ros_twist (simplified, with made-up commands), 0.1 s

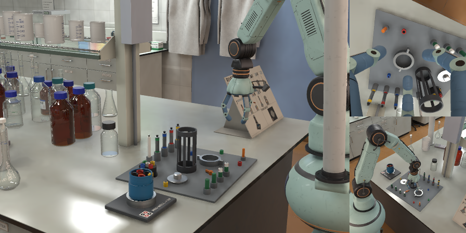R 349 -143 999, -1 1 -100, 15 99 1, 59, tips 0 -45 147, 29 17 147, -29 17 147. Base. Camera -303 1311 1446, 52 -81 -27, -84 -54 1

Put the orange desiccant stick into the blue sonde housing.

twist: {linear: {x: 0.014, y: -0.142, z: -0.148}, angular: {x: 0.01, y: -0.01, z: -0.05}}
gripper: {position: 0.037}
thumb: {thumb_x: 0.000, thumb_y: 0.032, thumb_z: 0.000}
index: {index_x: -0.034, index_y: -0.018, index_z: 0.000}
middle: {middle_x: 0.034, middle_y: -0.018, middle_z: 0.000}
cmd_vel: {linear: {x: 0.000, y: 0.000}, angular: {z: 0.00}}
